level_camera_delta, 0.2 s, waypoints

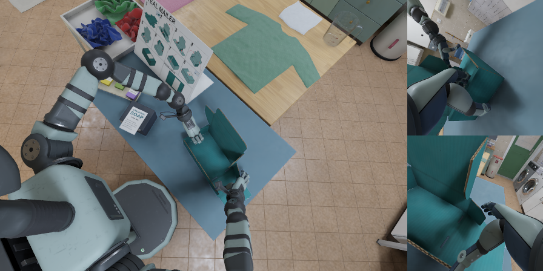R 157 896 121, -36 88 32, 83 15 53, 81, tips 13 -31 89, 18 110 90, 3 111 91, -11 111 88. L 8 916 319, 21 98 -1, -49 11 86, 49, tips 12 -9 104, 18 -71 106, 3 -70 105, -11 -70 102. Base. Camera 1814, 5 94 33, 100 -6 0

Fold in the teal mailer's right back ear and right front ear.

R500502499500500500500t500500500i500500500m500500500r500500500 L502474498498499509499t500500501i500500500m500500500r500499500
